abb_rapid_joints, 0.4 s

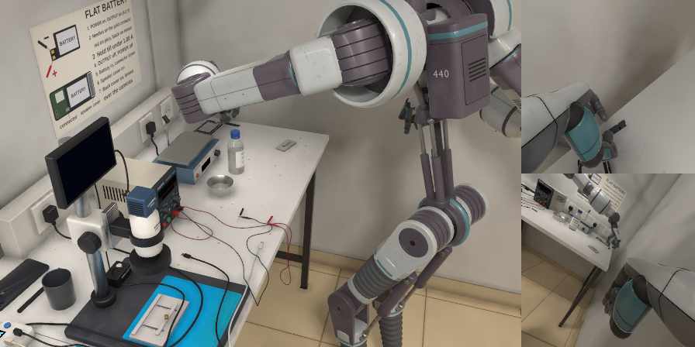R joints -34 13 43 138 79 -62 -53, 255 -387 76, 23 13 -97, 84 47 26, 0, tips 29 54 100, 26 60 154, 8 54 93. L joints 82 22 -80 64 90 -47 -36, 822 -20 22, 1 0 -100, -37 93 -1, 11, tips 24 -36 133, 26 -80 135, 9 -54 93. Torso joints 516. Base. Camera -591 1029 872, 64 -55 -53, -65 -76 0
T_ROB_R: MoveAbsJ [-34.0,13.5,42.7,138.0,79.3,-61.7,-52.8], vmax, fine, tool0;
T_ROB_R: g_MoveTo 0.0;
T_ROB_R: Set_thumb [29.2,54.3,99.8];
T_ROB_R: Set_index [25.8,59.6,153.6];
T_ROB_R: Set_middle [8.5,54.2,93.0];
T_ROB_L: MoveAbsJ [81.5,22.2,-80.4,64.3,89.7,-46.5,-36.4], vmax, fine, tool0;
T_ROB_L: g_MoveTo 11.4;
T_ROB_L: Set_thumb [24.4,-35.6,132.7];
T_ROB_L: Set_index [26.2,-80.3,134.5];
T_ROB_L: Set_middle [8.6,-54.3,92.8];
Set_torso [516.4];
Set_base [0.0,0.0,0.0];

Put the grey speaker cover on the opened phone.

T_ROB_R: Set_thumb [29.3,54.9,99.2];
T_ROB_R: Set_index [25.1,59.9,153.7];
T_ROB_R: Set_middle [8.4,54.2,93.4];
T_ROB_L: MoveAbsJ [81.1,22.2,-81.1,64.7,87.8,-45.4,-33.1], vmax, fine, tool0;
T_ROB_L: g_MoveTo 11.6;
T_ROB_L: Set_thumb [24.4,-35.6,132.9];
T_ROB_L: Set_index [26.3,-81.2,134.7];
T_ROB_L: Set_middle [8.3,-54.4,92.8];
Set_base [0.0,-0.1,0.0];
